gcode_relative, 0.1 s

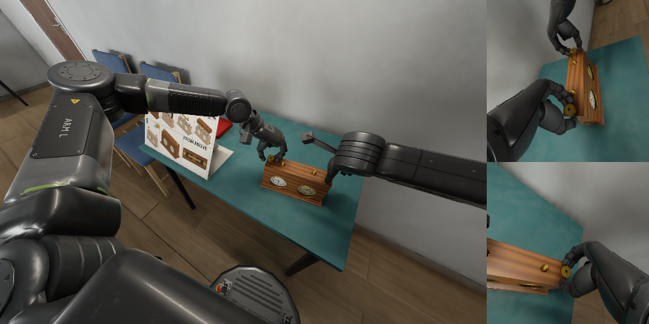R 478 -94 921, 0 0 -100, 96 -29 0, 30, tips 15 24 124, 24 69 125, 7 69 125, -10 40 66, -21 39 60. L 479 103 921, 0 -1 -100, -43 90 -1, 29, tips 16 -25 124, 23 -69 125, 6 -69 125, -10 -41 66, -21 -39 59. Base. Camera 101 32 1344, 59 27 -76, 39 -92 -3

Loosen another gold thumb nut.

T1 G91 G1 X0.1 Y0.1 Z0.3 A0.0 B0.0 C0.7 S14.4
T1 M100 (thumb) 0.0 2.5 0.0
T2 G91 G1 X-0.3 Y-0.2 Z0.4 A0.0 B-0.2 C0.4 S19.8
